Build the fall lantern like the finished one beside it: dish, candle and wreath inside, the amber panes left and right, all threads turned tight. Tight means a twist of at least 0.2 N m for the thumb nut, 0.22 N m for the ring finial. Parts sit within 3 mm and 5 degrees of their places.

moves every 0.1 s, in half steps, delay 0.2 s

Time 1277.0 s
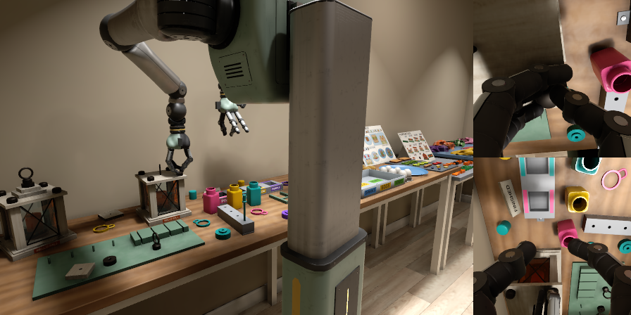C512 R489531541500600500563500422030t500476645i523602629m500523646r477601631e555430555 L441563510500600500592500539006t500507641i523506640m500484646r477485646e416449454

Lt500519504i500478505m500493501r500491501
Lt500520504i500484502m500493501r500490501
Lt500516503i500491501m500496501r500494501
Lt500505501i500494501
Lt500499500
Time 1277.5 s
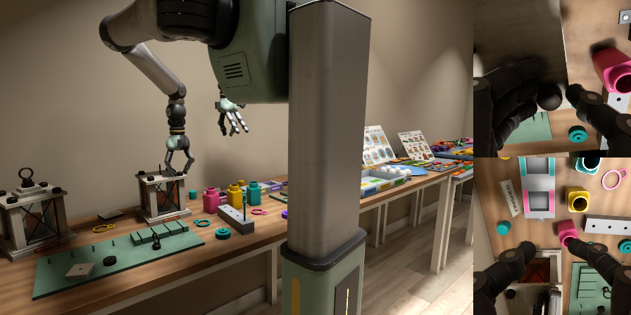C512 R488531541500600500563500422030t500476645i523602629m500523646r477601631e555430555 L440564510499600500593500537031t500526645i523479646m500478646r477477646e416449453

Li500499500r500499500
Li500499500
Lt500498500
hold
L501496498t500501500i500497500m500496500r500498500
R504492499 L501476498t500505500i500492500m500492500r500495500
R507488502 L499452496t500509500i500490500m500490500r500492500
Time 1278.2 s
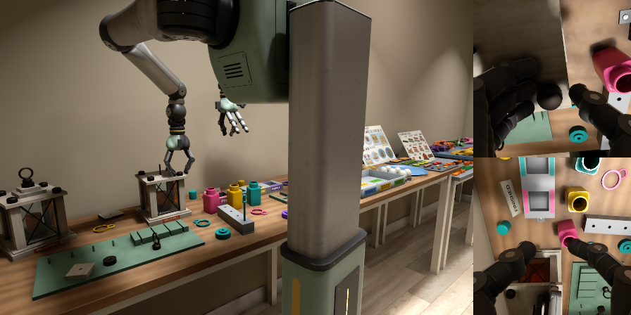C512 R489531541500600500563500422030t500476645i523602629m500523646r477601631e555430555 L440564510499600500593501537031t500525645i523477647m500476647r477476647e416449453

R504490501 L491430488502496499500t500511500i500489500m500490500r500490500e491450482
L482422478500488500500t500512500i500489500m500490500r500489500e481448468
L457436453500462500500t500513500i500489500m500489500r500488500e463464446
L432460431500438500500t500513500i500488500m500488500r500488500
L417470420500428500500t500513500i500488500m500488500r500487500
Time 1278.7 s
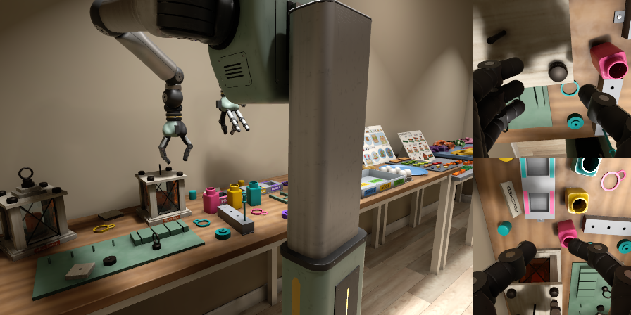C512 R490529541500600500563500422030t500476645i523602629m500523646r477601631e556430555 L436548505499600501587500549058t500538645i523462647m500463647r477463647e411438445

L419474418499428498500t500513500i500488500m500488500r500488500
L421474417499430498500t500513500i500488500m500488500r500488500
L423474419500430500500t500511500i500490500m500490500r500490500
L424474421498430501500e472494410
L421474419498430501500e479494412
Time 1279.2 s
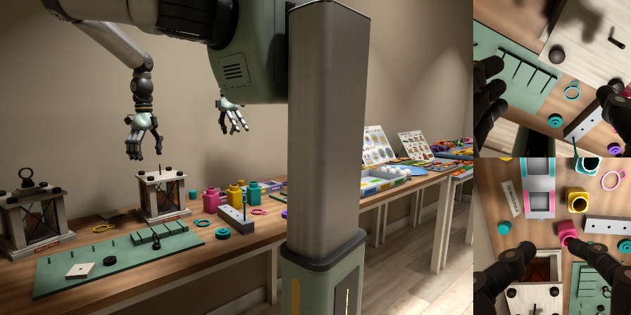C512 R489529541500600500563500422030t500476645i523602629m500523646r477601631e556430555 L414541484500600501538499593093t500556646i523445647m500445647r477445647e397437418

L419474420498430501500e483500411
L419474420500430500500e489502412
L419472420500428500500
L421472419498430501500
L426474422498432501500
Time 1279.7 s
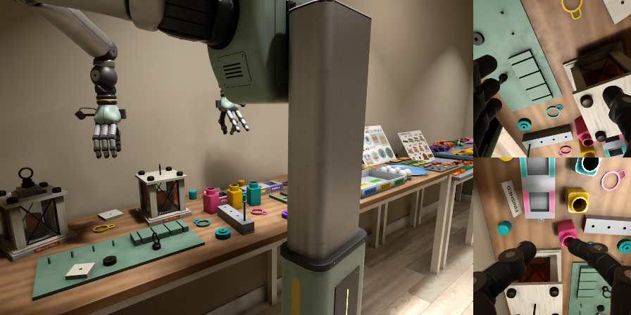C512 R489529541501600500563500422030t500476645i523602629m500523646r477601631e556430555 L392534462500600501472499596099t500559645i523442647m500442647r477442647e393436392

L432476431499438502500
L446482444499450502500
L463486460500464500500
L482490480500482500500
hold
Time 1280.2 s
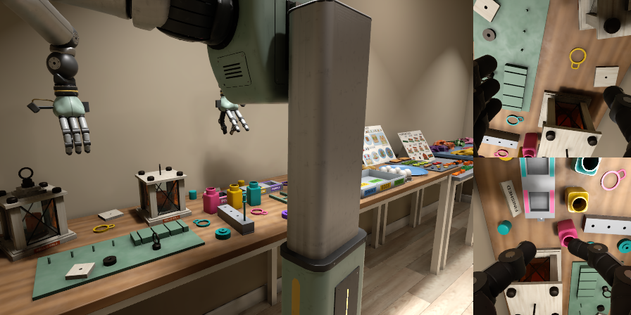C512 R489529541501600500563500422030t500476645i523602629m500523646r477601631e556430555 L375529445500600501428499570099t500559645i523442647m500442647r477442647e394439376

L502498499499500502500
hold
R504498499
hold
L504498499
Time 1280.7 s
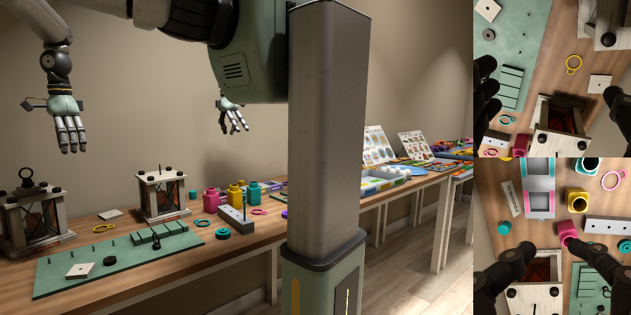C512 R489529541501600500563500422030t500476645i523602629m500523646r477601631e556430555 L374528445499600501427499568099t500559645i523442647m500442647r477442647e394439376

L504498501
L507498502
hold
hold
hold
B500500496
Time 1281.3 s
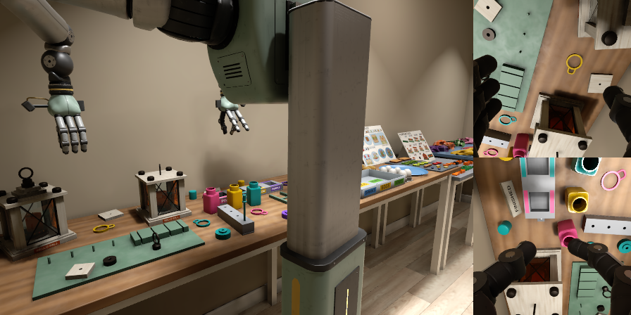C512 R489529541501600500563500422030t500476645i523602629m500523646r477601631e556430555 L374528445499600501427499568099t500559645i523442647m500442647r477442647e394439376

B500499483
B501498465
L505496503 B501497450
B501496440
B501496436
B502496438
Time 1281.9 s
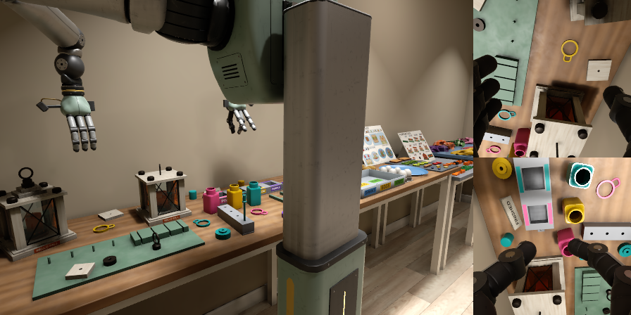C512 R503529546501600500554500416030t500476645i523602629m500523646r477601631e576430551 L378528464499600501435499576099t500559645i523442647m500442647r477442647e390439397

B501497446
B501498459
B500499476
hold
hold
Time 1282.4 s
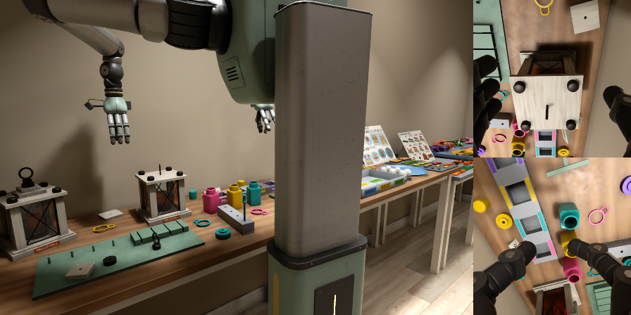C512 R531529551500600500536500407030t500476645i523602629m500523646r477601631e599430543 L392528495499600501451499587099t500559645i523442647m500442647r477442647e389439424

hold
hold
hold
hold
hold
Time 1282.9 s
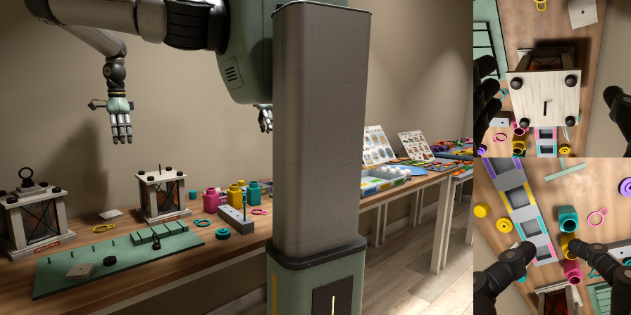C512 R530529551501600500536500407030t500476645i523602629m500523646r477601631e599430543 L392528495499600501451499587099t500559645i523442647m500442647r477442647e389439424

hold
hold
L492518502500476500500t500496500i500502500m500502500r500502500
L479538507500448500500i500504500m500504500r500504500
L470558510500424500500
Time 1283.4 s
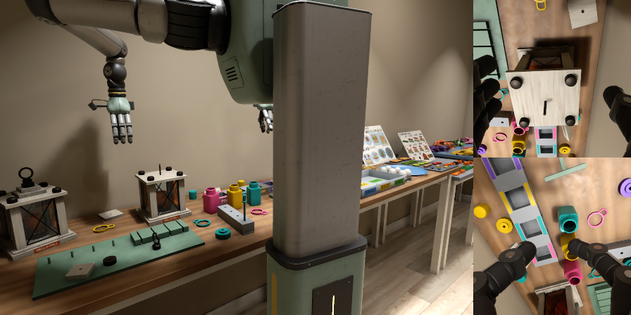C512 R531529551501600500536500407030t500476645i523602629m500523646r477601631e599430543 L392529495499600501450499586099t500559645i523442647m500442647r477442647e389439424

L464570513500408500500i500501500m500501500r500501500
L460576514500402500500t500488500i500505500m500505500r500505500
L460574514501400502500t500500499i500502500m500501500r500502500e503538536
L460574513502398501500t500497500i500503500m500503500r500503500e505538534
L460574513502398501500t500489500i500508500m500508500r500508500
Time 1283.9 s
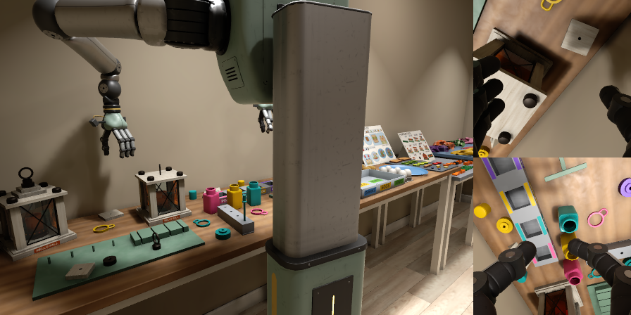C512 R530529551501600500536500407030t500476645i523602629m500523646r477601631e599430543 L382546499500600500403500526087t500552646i523447647m500447647r477447647e389449432

L462576512501400502500t500502500i500499500m500499500r500499500
L464578512500402500500
L471582510502420501500
L479586507502442501500
L488586503501470502500
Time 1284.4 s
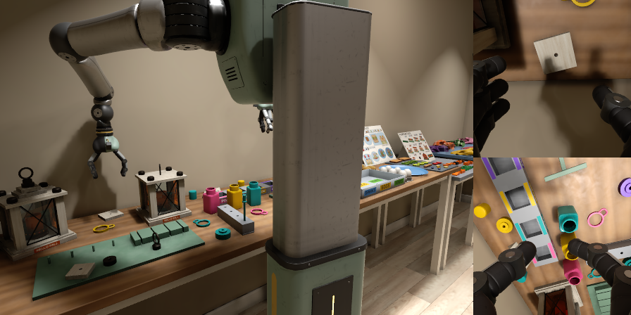C512 R531529551501600500536500407030t500476645i523602629m500523646r477601631e599430543 L371568503500600500421501438086t500552645i523448647m500448647r477448647e392463441

L498582499
L502568499
L504550499
L504524499
hold
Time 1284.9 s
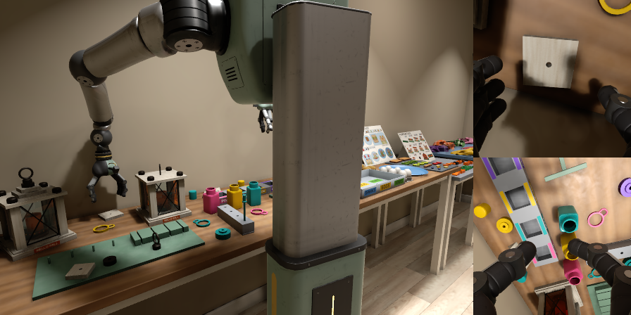C512 R530529551501600500536500407030t500476645i523602629m500523646r477601631e599430543 L368590505500600501435500424089t500554645i523447647m500447647r477447647e397477449

hold
hold
hold
L502498499
L502486499
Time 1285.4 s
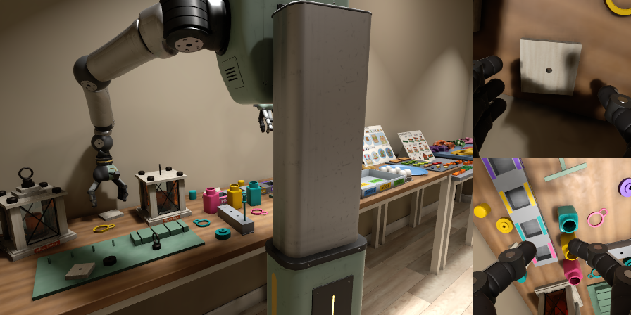C512 R531529551501600500536500407030t500476645i523602629m500523646r477601631e599430543 L368592505499600501435500424089t500554645i523447647m500447647r477447647e397477449

L503464497e493472496
L501440498
L501422496500498500500
L507420494500512500500
L514430490500538500500
L521446484500562500500
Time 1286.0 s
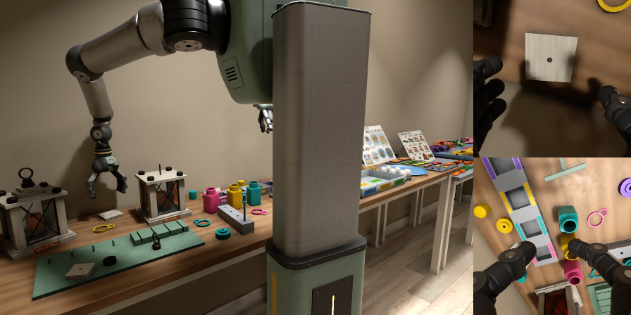C512 R531529551501600500536500407030t500476645i523602629m500523646r477601631e599430543 L368579504499600501434500424089t500554645i523447647m500447647r477447647e393467443

L526464481499582498500
L529478478498592499500
L531480477500596500500e493468487
L533480475500596500500
L533482475500594500500
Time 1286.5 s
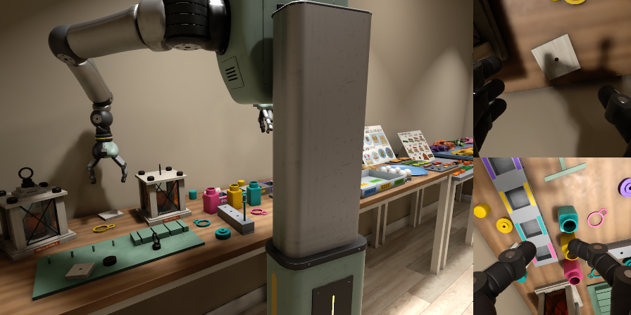C512 R530529551501600500536500407030t500476645i523602629m500523646r477601631e599430543 L374568500500600501401500484089t500554645i523447647m500447647r477447647e390457436

L531496477500590500500e496498485
L528514480500584500500e500510492
L521540484500560500500
L512564491500528500500
L507580496
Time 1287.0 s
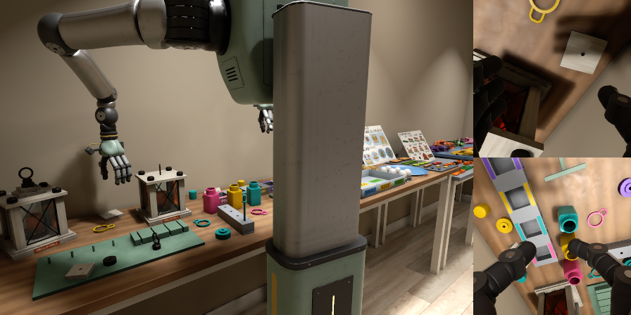C512 R531529551501600500536500407030t500476645i523602629m500523646r477601631e599430543 L382568494500600501421499561089t500554645i523447647m500447647r477447647e389456431

L504582499
L504572499
L501556498
L501534498
hold
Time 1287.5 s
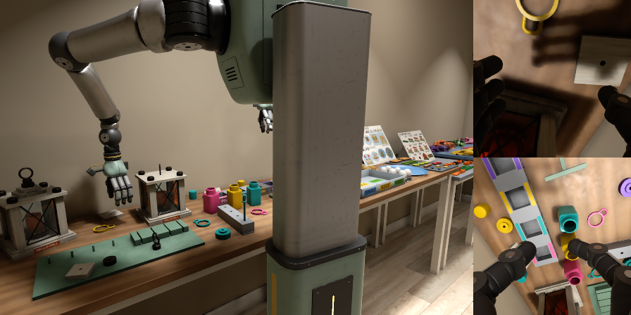C512 R530529551501600500536500407030t500476645i523602629m500523646r477601631e599430543 L383589494500600501425500566089t500554645i523447647m500447647r477447647e391467438

hold
hold
L502498499
L502486499
L502462499
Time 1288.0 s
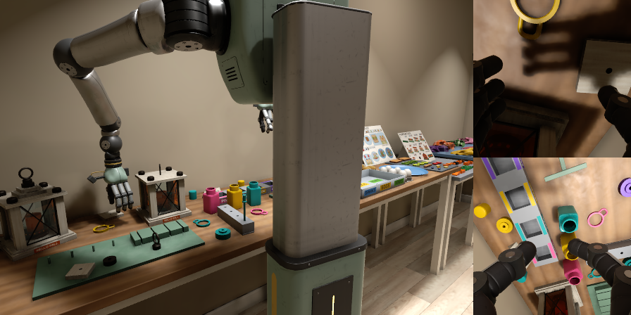C512 R531529551501600500536500407030t500476645i523602629m500523646r477601631e599430543 L383592494500600501425499566089t500554645i523447647m500447647r477447647e392468438

L501438498
L501422498e492454484
L500412500
L497410503
L493430506498480501500
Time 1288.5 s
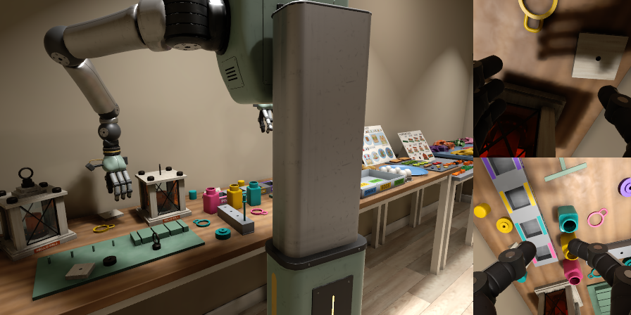C512 R530529551501600500536500407030t500476645i523602629m500523646r477601631e599429543 L382575494500600502425499566089t500554645i523447647m500447647r477447647e389459433

L485454512498444501500
L480482518499416498500
L475500523500406500500
L473512524500404500500
L471516524500402500500e512526536
